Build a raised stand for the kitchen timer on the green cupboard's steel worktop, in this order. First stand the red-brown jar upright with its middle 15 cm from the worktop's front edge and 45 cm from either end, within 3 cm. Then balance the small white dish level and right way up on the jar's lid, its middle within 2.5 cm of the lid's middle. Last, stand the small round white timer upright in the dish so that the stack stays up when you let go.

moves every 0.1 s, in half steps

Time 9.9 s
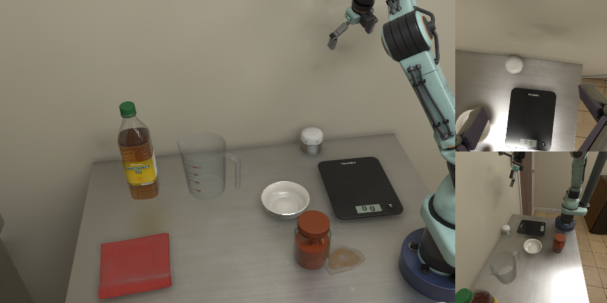C539 R567628516495591541590486542092e570587434

hold
R496502500
R482508496500502504500
R459522489497504508500e495500487
R428540475494508513500e493500475
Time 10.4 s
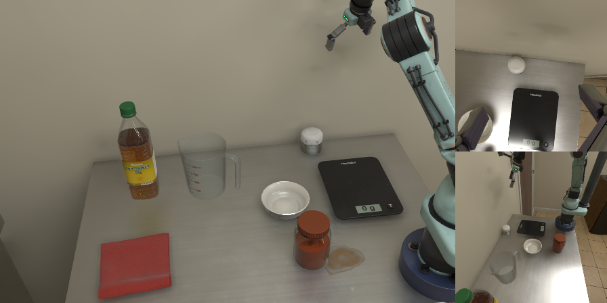C539 R566629516494591541590487542092e569588433

R398560458492512517500e492500465
R373580435488516521500e489500452
R354600404486518520500e491500441
R348616369484520518500e492500431
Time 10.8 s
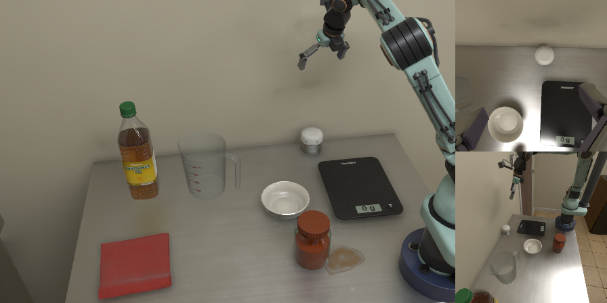C539 R550639509488592538593498536092e568588427

R356630334484522512500e497500419
R378638302485522504500e504502414
R411638278492520497500e513500409
R451632267501516490500e523500408
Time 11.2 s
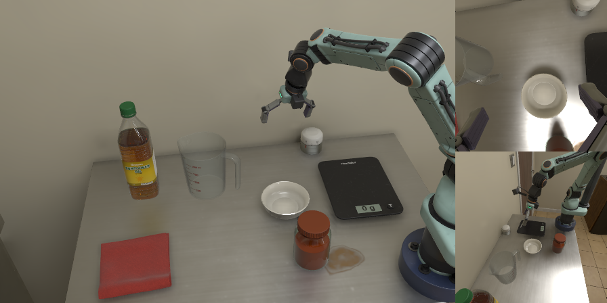C539 R525662479487594531597506523092e567588413

R493618270512512487500e535500407
R531600286523504489500e544500413
R558578314531498494500e552498419
R573556345538490498500e557498428
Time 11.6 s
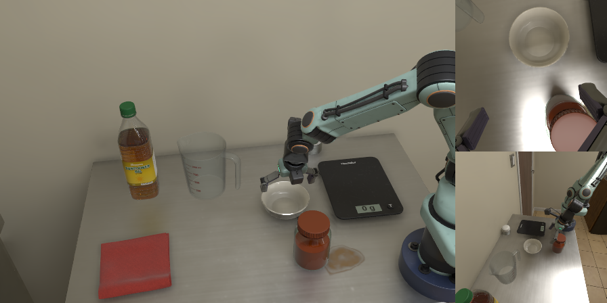C539 R527680444494591540598498519092e573588399

R577532378540484505500e558498438
R571514408539480511500e556498448
R560500433535478514500e551498460
R546494453528478515500e542500469
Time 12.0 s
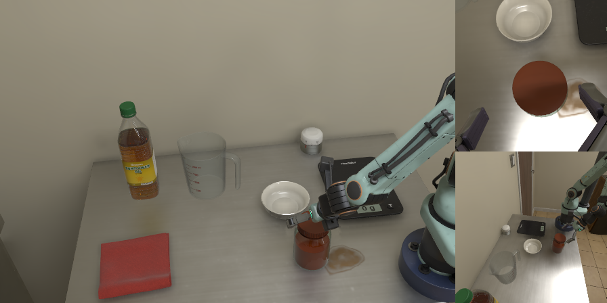C539 R538684426486581558596497528092e582588390

R530492467521482512500e533500480
R518492480513488510500e522500486
R509496489507494505500e511500493
hold
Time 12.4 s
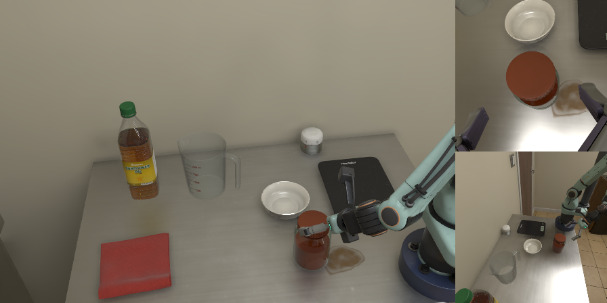C539 R542682422476574563594500535092e587588387

hold
R500500500
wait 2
R497512506
R496526514
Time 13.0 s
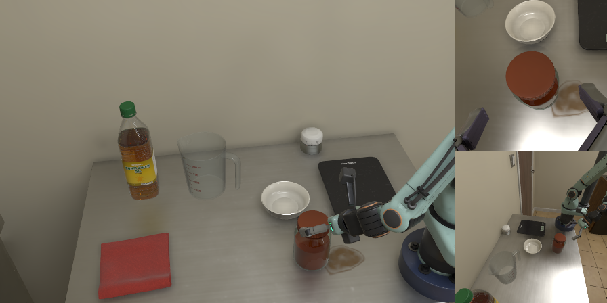C539 R542683422476573564593500536092e586588387

R493552525
R488570535
R485580541
R485578543
